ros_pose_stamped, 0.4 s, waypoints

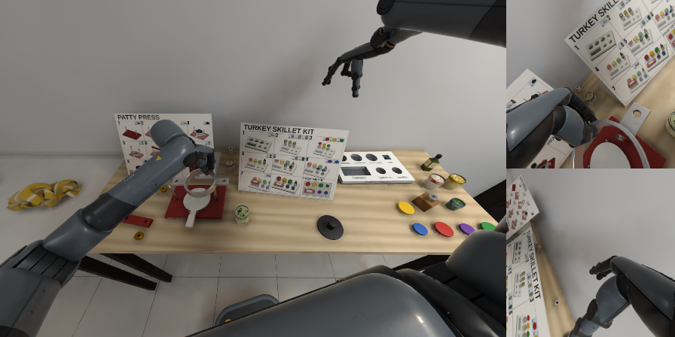R 620 -467 406, 0 0 -100, 96 27 0, 96, tips 17 -13 122, 29 106 123, 6 107 125, -13 41 67. L 576 32 170, -14 5 -99, -81 56 14, 0, tips 16 -40 123, 24 -55 124, 6 -55 124, -13 -42 56. Base. Camera 127 -21 646, 65 -18 -74, -27 -96 0
right_pose: {position: {x: 0.6197, y: -0.4668, z: 0.4057}, orientation: {x: -0.603, y: -0.798, z: 0.000, w: 0.003}}
right_gripper: {position: 0.0960}
right_thumb: {thumb_x: 0.0168, thumb_y: -0.0129, thumb_z: 0.1219}
right_index: {index_x: 0.0291, index_y: 0.1060, index_z: 0.1235}
right_middle: {middle_x: 0.0056, middle_y: 0.1071, middle_z: 0.1246}
right_ring: {ring_x: -0.0131, ring_y: 0.0407, ring_z: 0.0668}
left_pose: {position: {x: 0.5759, y: 0.0324, z: 0.1698}, orientation: {x: 0.465, y: -0.883, z: -0.055, w: 0.048}}
left_gripper: {position: 0.0000}
left_thumb: {thumb_x: 0.0164, thumb_y: -0.0397, thumb_z: 0.1229}
left_index: {index_x: 0.0243, index_y: -0.0554, index_z: 0.1242}
left_middle: {middle_x: 0.0056, middle_y: -0.0553, middle_z: 0.1238}
left_ring: {ring_x: -0.0135, ring_y: -0.0421, ring_z: 0.0563}
base: {forward: 0.0000, left: 0.0000, turn_left: 0.000}

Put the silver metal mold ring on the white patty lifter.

right_pose: {position: {x: 0.6196, y: -0.4669, z: 0.4058}, orientation: {x: -0.603, y: -0.798, z: 0.000, w: 0.003}}
right_thumb: {thumb_x: 0.0168, thumb_y: -0.0127, thumb_z: 0.1219}
right_index: {index_x: 0.0291, index_y: 0.1059, index_z: 0.1235}
right_middle: {middle_x: 0.0056, middle_y: 0.1070, middle_z: 0.1246}
right_ring: {ring_x: -0.0130, ring_y: 0.0407, ring_z: 0.0667}
left_pose: {position: {x: 0.6055, y: 0.0785, z: 0.1458}, orientation: {x: 0.472, y: -0.879, z: -0.056, w: 0.046}}
left_thumb: {thumb_x: 0.0217, thumb_y: -0.0699, thumb_z: 0.1078}
left_index: {index_x: 0.0233, index_y: -0.0402, index_z: 0.1177}
left_middle: {middle_x: 0.0056, middle_y: -0.0416, middle_z: 0.1166}
left_ring: {ring_x: -0.0134, ring_y: -0.0421, ring_z: 0.0563}
